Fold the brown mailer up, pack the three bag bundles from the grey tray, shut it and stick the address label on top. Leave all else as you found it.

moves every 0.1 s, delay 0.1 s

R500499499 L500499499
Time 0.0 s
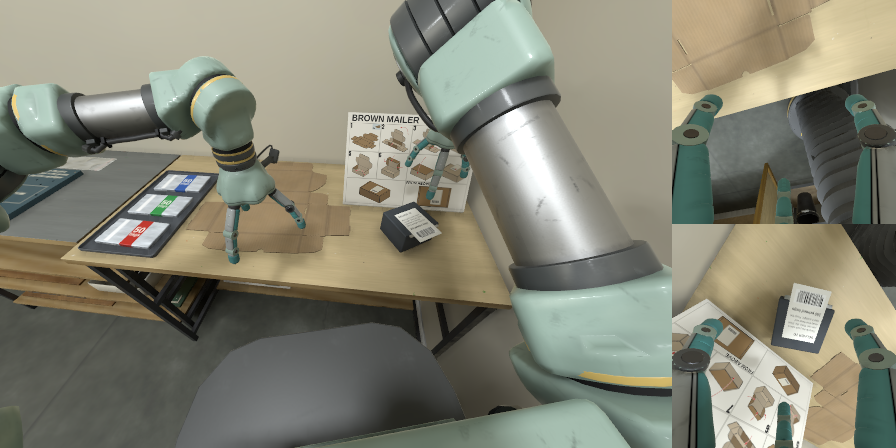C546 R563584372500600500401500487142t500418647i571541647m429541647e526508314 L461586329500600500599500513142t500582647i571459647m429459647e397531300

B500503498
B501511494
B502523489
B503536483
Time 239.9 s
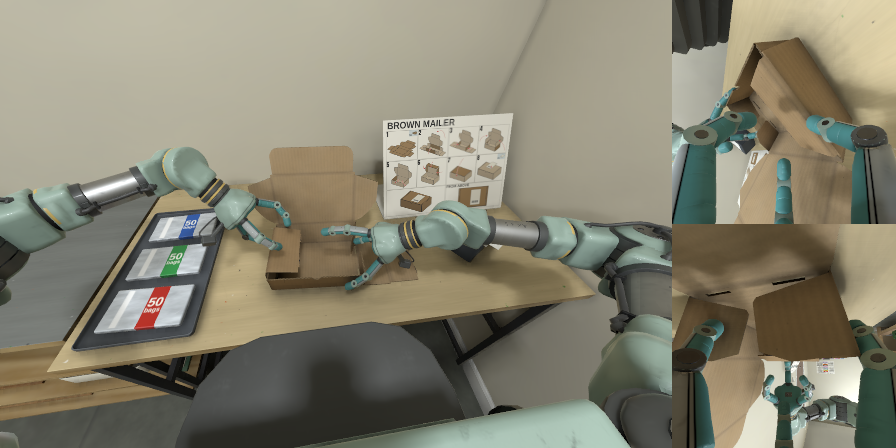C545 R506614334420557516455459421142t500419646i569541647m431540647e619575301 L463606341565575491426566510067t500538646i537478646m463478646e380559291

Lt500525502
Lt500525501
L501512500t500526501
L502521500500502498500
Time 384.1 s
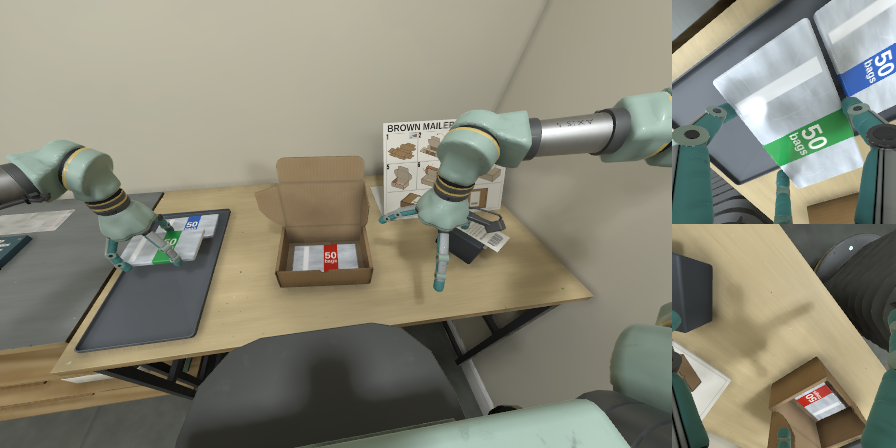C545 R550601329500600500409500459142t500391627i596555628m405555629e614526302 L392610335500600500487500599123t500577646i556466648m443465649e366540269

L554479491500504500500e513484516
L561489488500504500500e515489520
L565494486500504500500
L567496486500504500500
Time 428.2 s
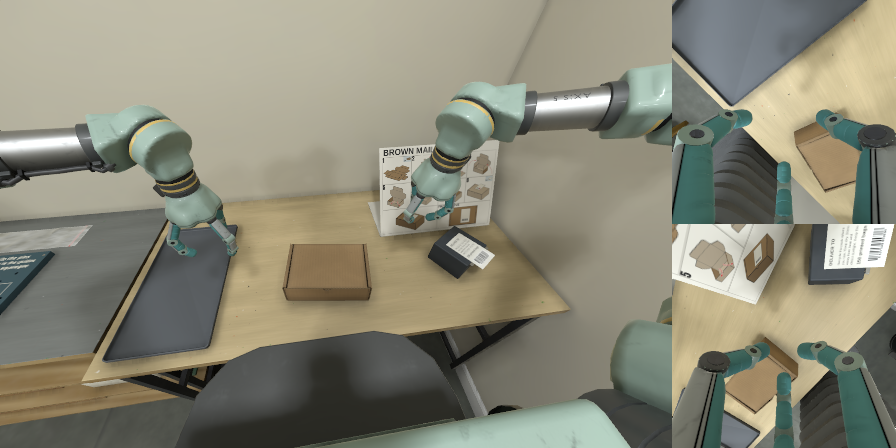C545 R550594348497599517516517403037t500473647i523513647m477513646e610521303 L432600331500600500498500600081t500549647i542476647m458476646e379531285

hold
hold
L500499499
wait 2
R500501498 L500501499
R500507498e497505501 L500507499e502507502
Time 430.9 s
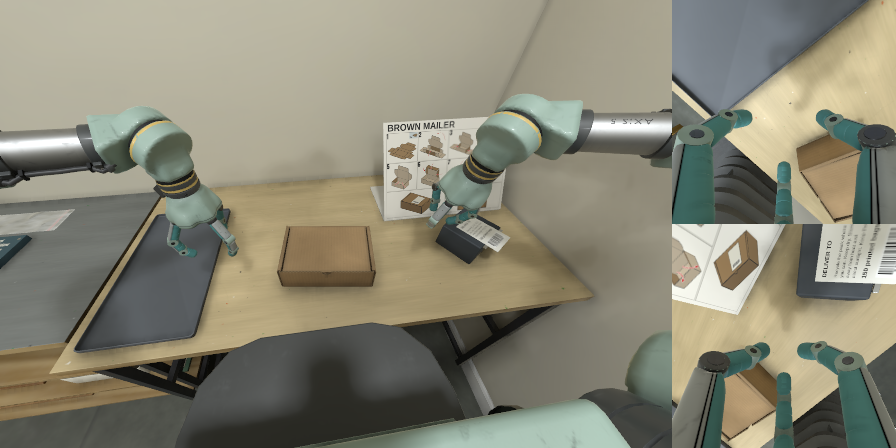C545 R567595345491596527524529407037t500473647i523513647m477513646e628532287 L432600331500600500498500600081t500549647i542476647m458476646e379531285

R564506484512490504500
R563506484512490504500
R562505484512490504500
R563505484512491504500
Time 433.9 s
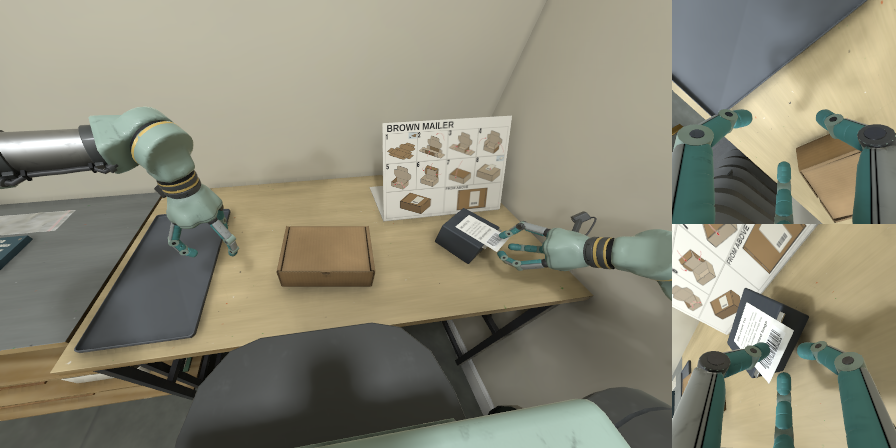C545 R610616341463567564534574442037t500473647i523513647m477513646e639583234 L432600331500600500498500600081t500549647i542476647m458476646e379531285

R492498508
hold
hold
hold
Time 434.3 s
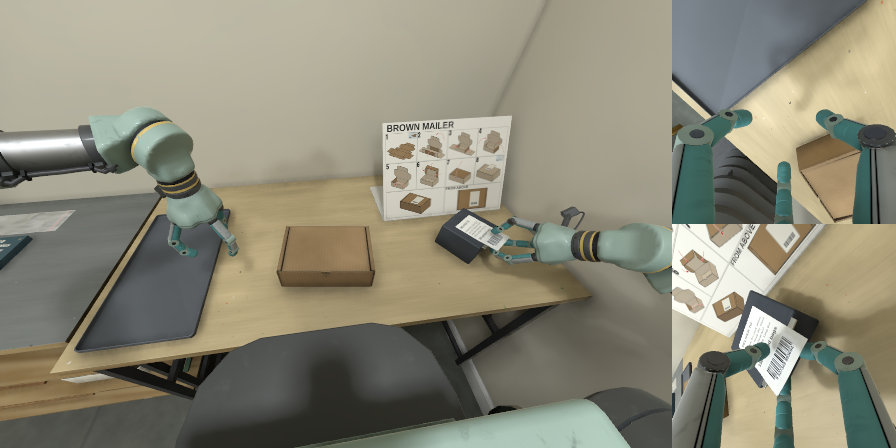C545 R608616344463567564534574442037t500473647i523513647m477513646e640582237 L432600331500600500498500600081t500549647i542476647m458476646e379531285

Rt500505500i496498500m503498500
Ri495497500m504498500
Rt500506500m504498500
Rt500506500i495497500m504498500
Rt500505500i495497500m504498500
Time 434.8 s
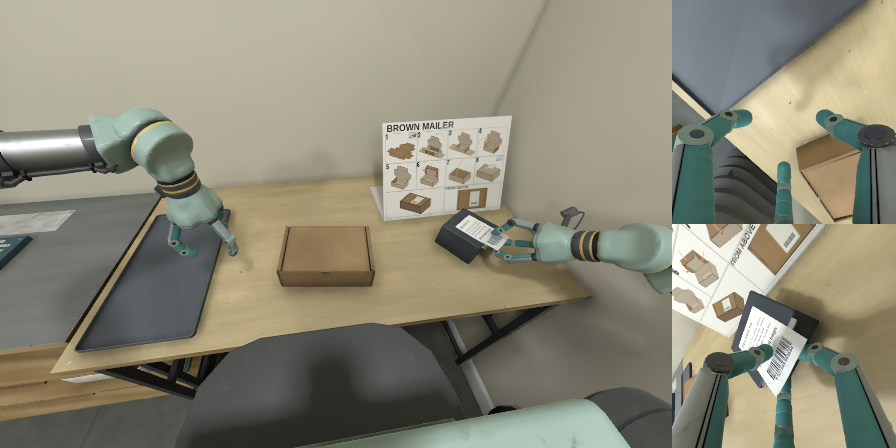C545 R608616344463567564534574442026t500480647i518510647m481511646e640582237 L432600331500600500498500600081t500549647i542476647m458476646e379531285

Rt500505500i495497500m504498500
Rt500505500i495497500m504497500
Rt500505500i495497500m504497500
Rt500505500i495497500m504497500
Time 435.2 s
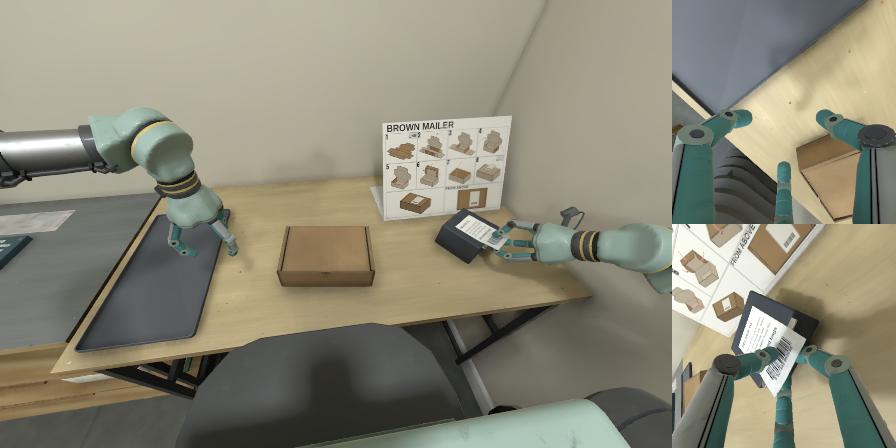C545 R608616344463567564534574442014t500486647i512507647m485508647e640582237 L432600331500600500498500600081t500549647i542476647m458476646e379531285

Rt500505500i495497500m504498500
Ri495497500m505498500
Rt500500499i498499499m505497500
Rm505497500
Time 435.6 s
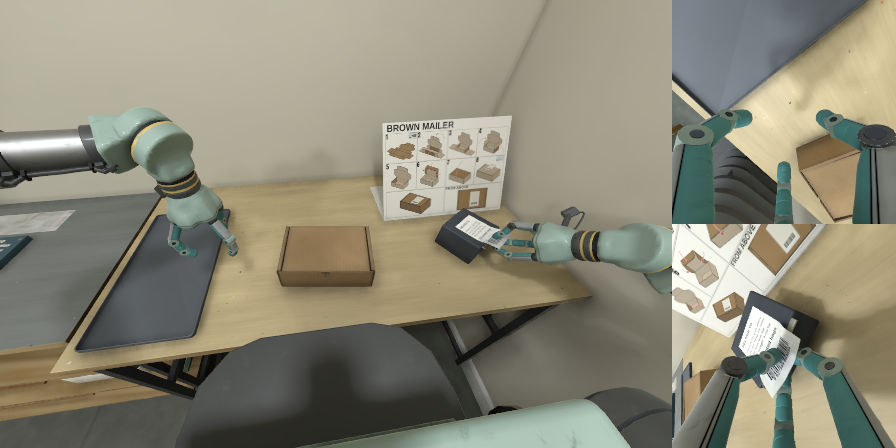C545 R608615344463567564534574442006t500488648i508505648m490506647e640582237 L432600331500600500498500600081t500549647i542476647m458476646e379531285

Rm505496499
Rm505496499
Rt500504498i495497498m504497497
Rt500507497i492495496m507496495
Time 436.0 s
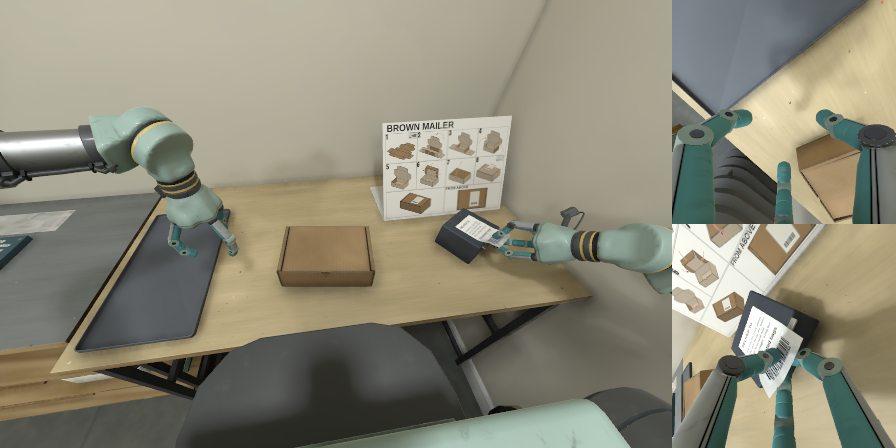C545 R608616344463567564534574442004t500487647i508505647m493504647e640582237 L432600331500600500498500600081t500549647i542476647m458476646e379531285

hold
hold
hold
R499496498
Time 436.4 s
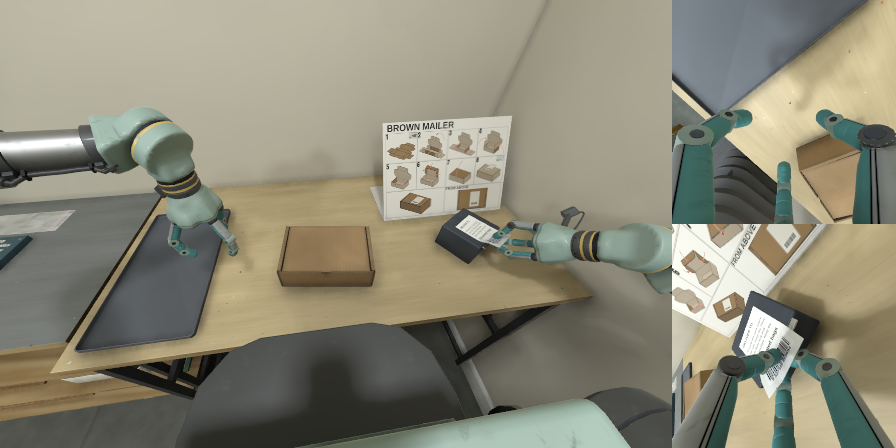C545 R608615344463567564534574442001t500488646i506503646m493503646e640582237 L432600331500600500498500600081t500549647i542476647m458476646e379531285

R499493499e503491502
R499489499e504487503
R499484499e504486504
R499478498
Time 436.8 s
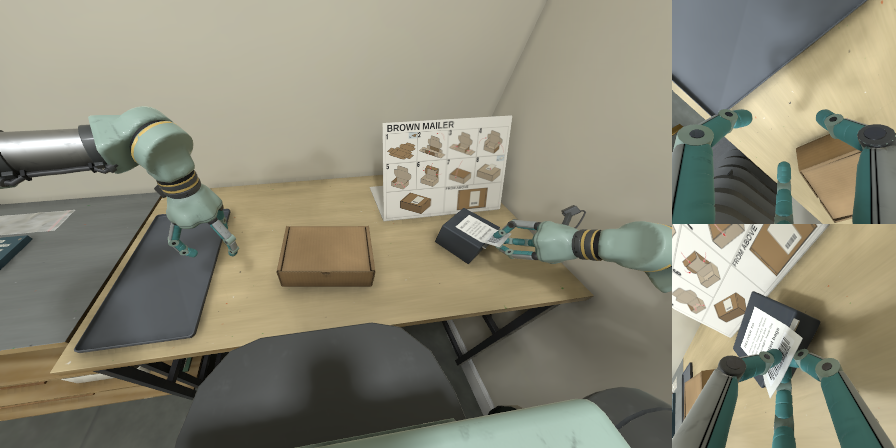C545 R607613344463567564534574442001t500489646i506503646m494504646e641579237 L432600331500600500498500600081t500549647i542476647m458476646e379531285

R500474498
R499468496
R499464494
R499458488
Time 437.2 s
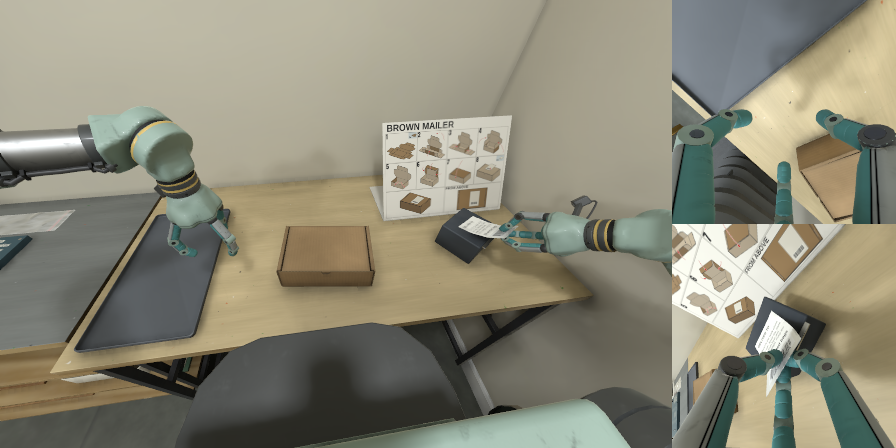C545 R607605344463567564533574442000t500490646i506503646m494503646e642576237 L432600331500600500498500600081t500549647i542476647m458476646e379531285

R499457484e501497496
R499468485e500499498
R499482492e500500501
R499494497
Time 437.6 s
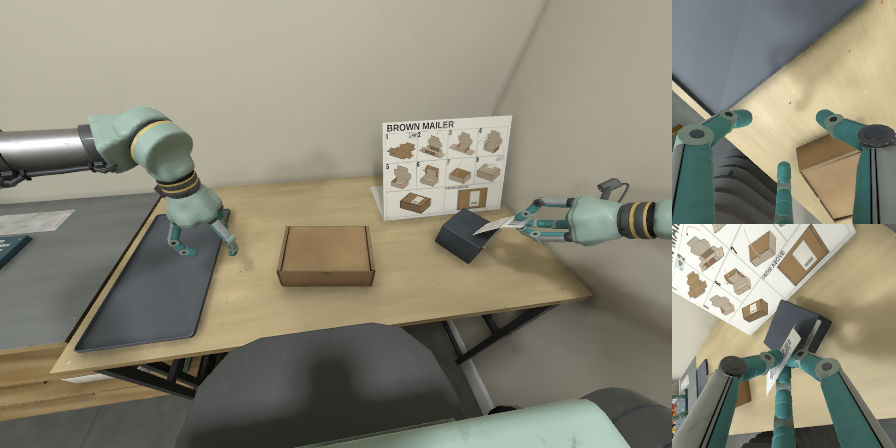C545 R607592339463567565534574442000t500490646i506503646m494503646e642575236 L432600331500600500498500600081t500549647i542476647m458476646e379531285

hold
hold
hold
hold
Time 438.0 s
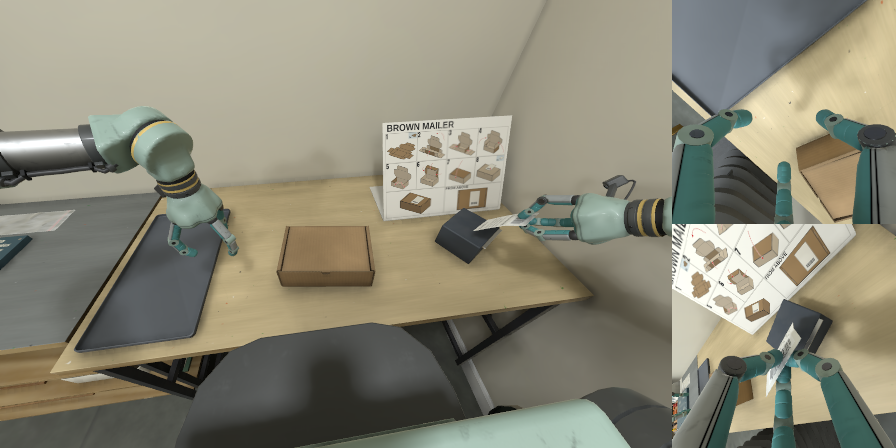C545 R607592339463567564534574442000t500490646i506503646m494503646e642575236 L432600331500600500498500600081t500549647i542476647m458476646e379531285

R487497501500502499500
R473496504499505499500
R454494508499508498500
R443493510499510498500e504472536
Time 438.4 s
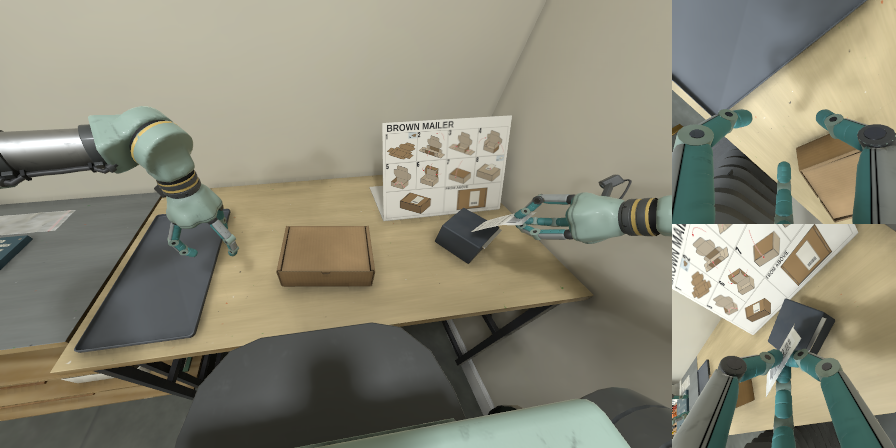C545 R602591340466568565532574440000t500490646i506503646m494503646e642572239 L432600331500600500498500600081t500549647i542476647m458476646e379531285

R436492511499511497500
R434491511499511497500
R434491511498511497500
R433492511498511498500
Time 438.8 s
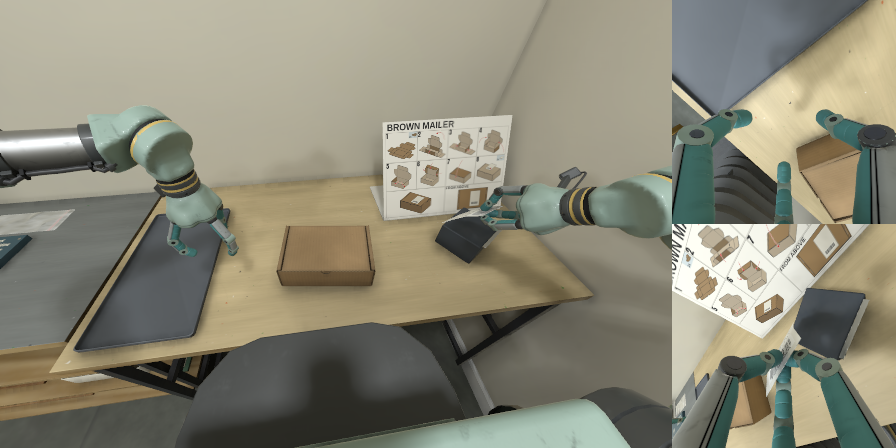C545 R581589345477570568527571435000t500490646i506503646m494503646e642556258 L432600331500600500498500600081t500549647i542476647m458476646e379531285

R433493510498512498500
R433494508499512498500
R433495505499512498500
R433496501499511498500e427450581
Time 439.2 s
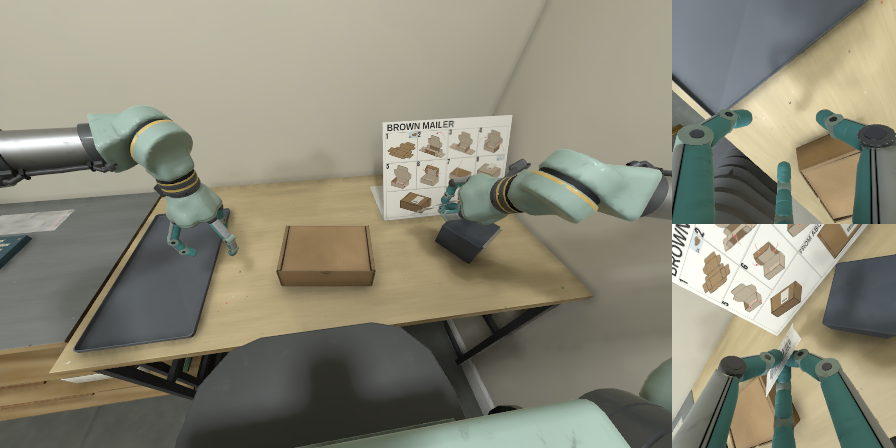C545 R559587349489572569520569431000t500490646i506503646m494503646e628534288 L432600331500600500498500600081t500549647i542476647m458476646e379531285

R433498497498511498500e417454573
R434499494498511498500e408457563
R434501491498511498500e403466553
R434502489498511497500
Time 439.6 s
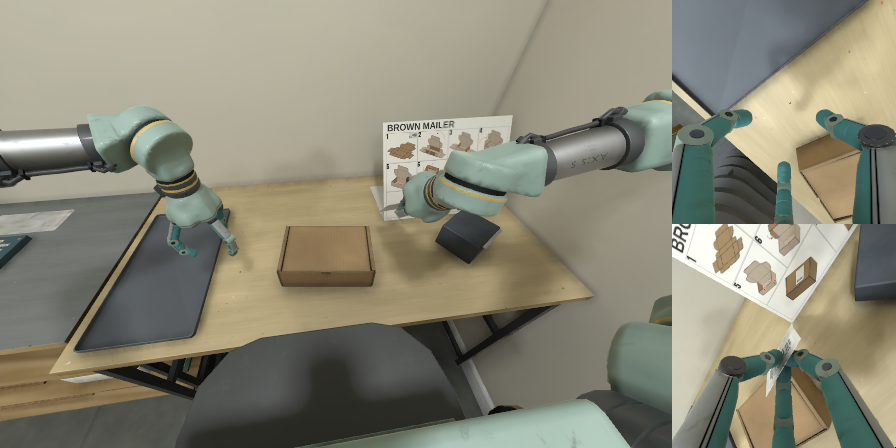C545 R533587348501574567511567427000t500490646i506503646m494503646e598518311 L432600331500600500498500600081t500549647i542476647m458476646e379531285

R434503487498511497500
R434503486498511497500
R434503486498510498500
R439503487499510498500
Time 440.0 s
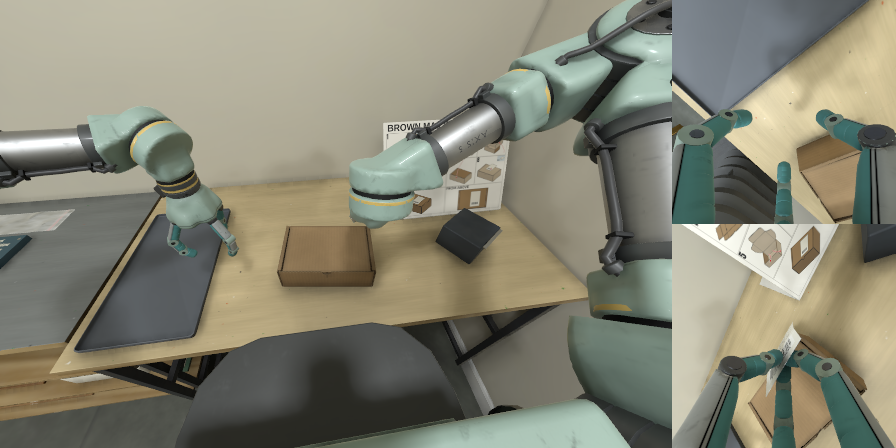C545 R513588344512575565504565424000t500490646i506503646m494503646e564514321 L432600331500600500498500600081t500549647i542476647m458476646e380531285

R458502490499507499500
R479500494
hold
hold
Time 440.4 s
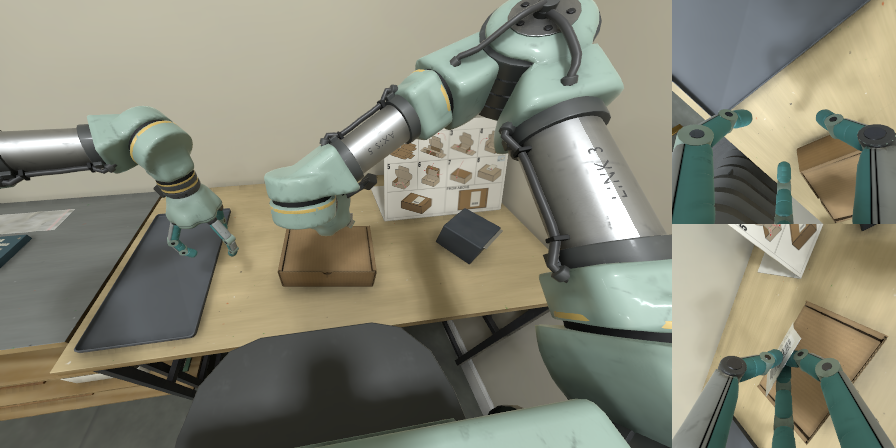C545 R500589341518575563499564423000t500490646i506503646m494503646e550515322 L432600331500600500498500600081t500549647i542476647m458476646e380531285

hold
hold
hold
R501499500
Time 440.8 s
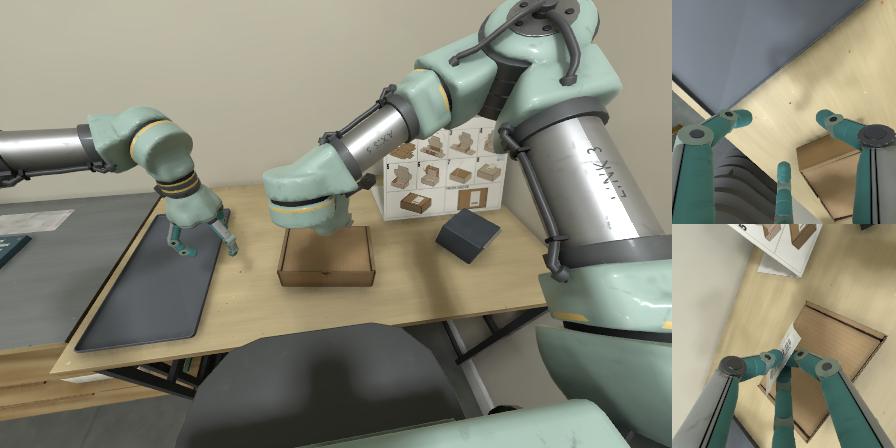C545 R500589341518576563499564423000t500490646i506503646m494503646e550515322 L432600331500600500498500600081t500549647i542476647m458476646e380531285

hold
hold
R502499500
hold
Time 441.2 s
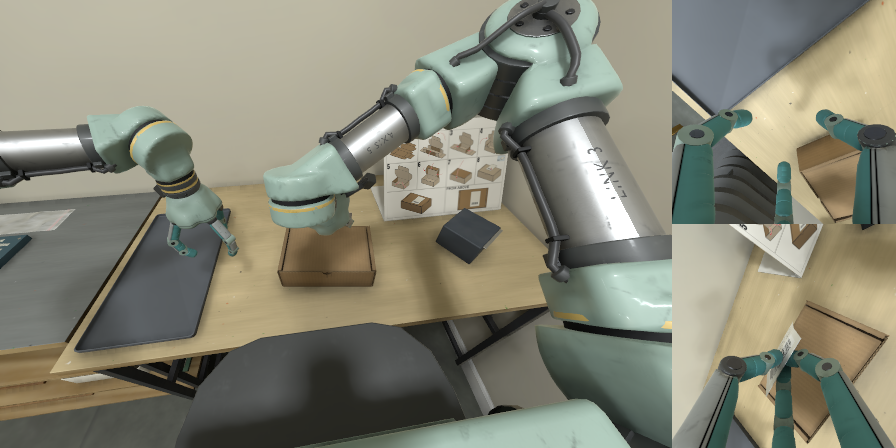C545 R500589341518576563499564423000t500490646i506503646m494503646e550515322 L432600331500600500498500600081t500549647i542476647m458476646e380531285

hold
R501506498
R502513496
R502521493
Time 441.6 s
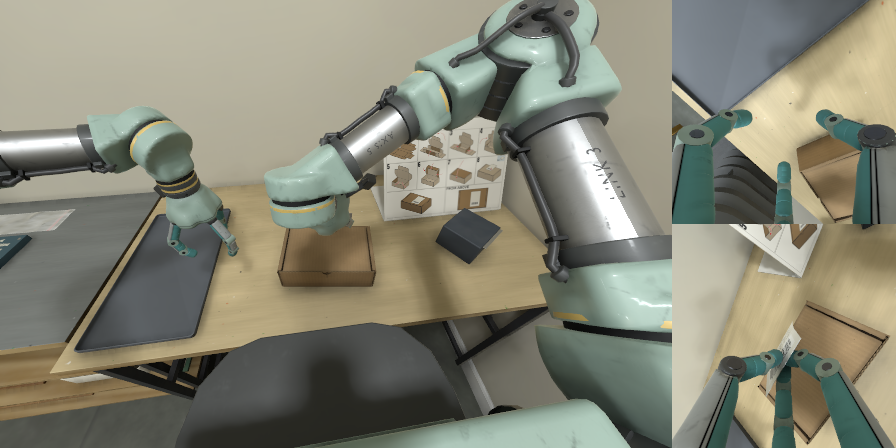C545 R500592341518575563499564423000t500490646i506503646m494503646e549516323 L432600331500600500498500600081t500549647i542476647m458476646e380531285

R502524491
R501523487
R501521484
R501518484
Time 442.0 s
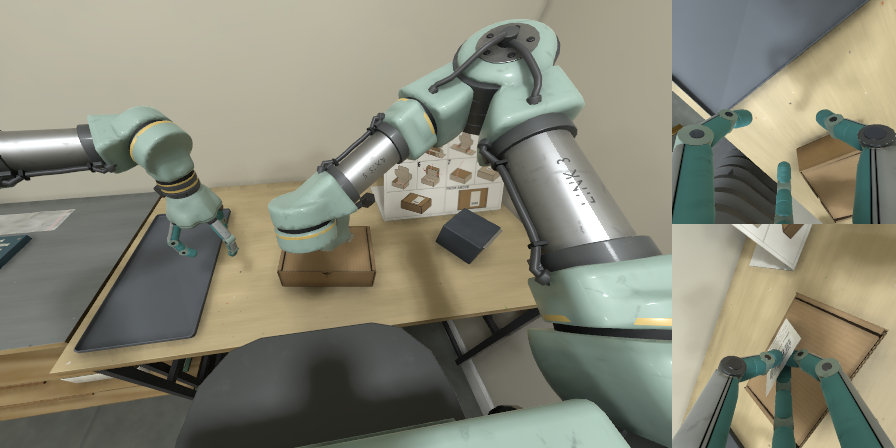C545 R500600338518575563499564423000t500490646i506503646m494503646e546521325 L432600331500600500498500600081t500549647i542476647m458476646e380531285

R501518484
R502518485
R502519485
R501520487
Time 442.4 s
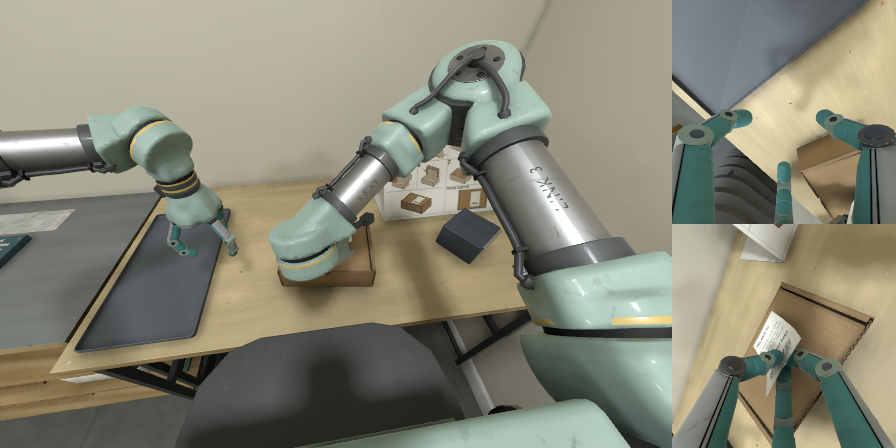C545 R500607332518575563499564423000t500490646i506503646m494503646e541526326 L432600331500600500498500600081t500549647i542476647m458476646e380531285

R501519489
R501513492
hold
hold
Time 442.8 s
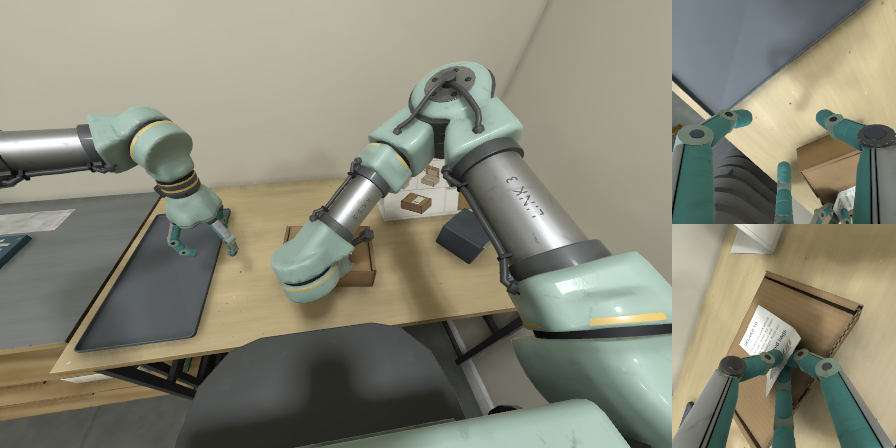C545 R500612330518575563499564423000t500490646i506503646m494503646e538530327 L432600331500600500498500600081t500549647i542476647m458476646e380531285

hold
R501499499
hold
hold
hold
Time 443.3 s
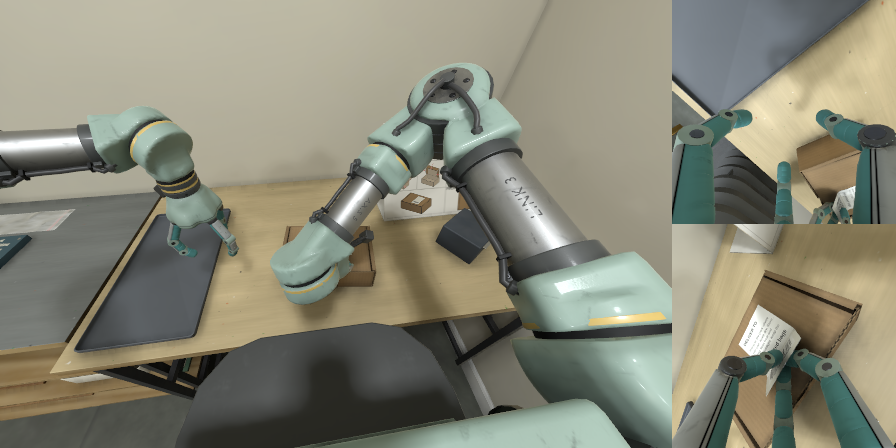C545 R500612330518576563499564423000t500490646i506503646m494503646e538530327 L432600331500600500498500600081t500549647i542476647m458476646e380531285

R502499499
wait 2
R501499499t500498500
hold
Rt500497500
